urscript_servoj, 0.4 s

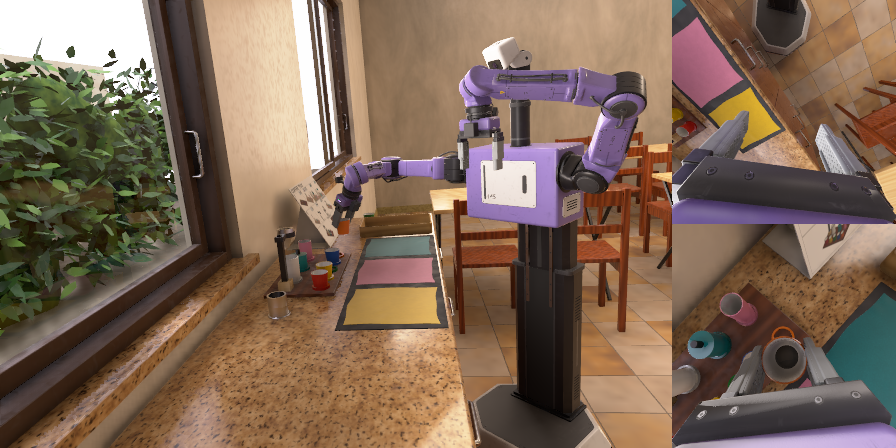R joints 95 83 90 113 -66 -134 -21, 448 -492 155, 5 -50 -87, -100 -9 0, 54. L joints 146 32 69 96 96 121 -163, 411 104 375, 0 0 -100, 0 100 0, 94. Torso joints 790. Base. Camera 1465 870 543, -57 -79 -23, -79 60 -10
servoj([1.6609, 1.4467, 1.5622, 1.9723, -1.1569, -2.3332, -0.3598]) # right
rq_move(110) # right
servoj([2.5544, 0.5546, 1.2074, 1.6796, 1.6705, 2.1105, -2.8379]) # left
rq_move(0) # left
set_torso([0.790])
set_base([0.000, 0.000, 0.0000])

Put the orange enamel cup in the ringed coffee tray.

servoj([1.6627, 1.4372, 1.5609, 1.9662, -1.1525, -2.3381, -0.3535]) # right
rq_move(123) # right
servoj([2.5565, 0.5613, 1.2059, 1.6842, 1.6691, 2.1112, -2.8400]) # left
set_base([0.000, 0.000, -0.0262])
